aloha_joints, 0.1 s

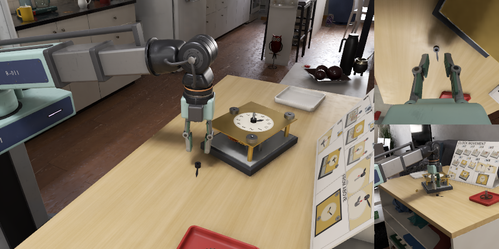R joints -11 99 103 103 0 -99 -99, 697 121 65, 0 0 -100, 94 33 0, 32. Torso joints 558. Base. Camera 996 -444 489, -44 75 -50, 87 50 -1
[-0.185, 1.729, 0.103, 0.103, 0.001, -1.728, -1.727, 0.33, 0.558, 0.000, 0.000, 0.000]

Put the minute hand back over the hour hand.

[-0.184, 1.715, 0.102, 0.102, 0.001, -1.713, -1.793, 0.33, 0.558, 0.000, 0.000, 0.000]
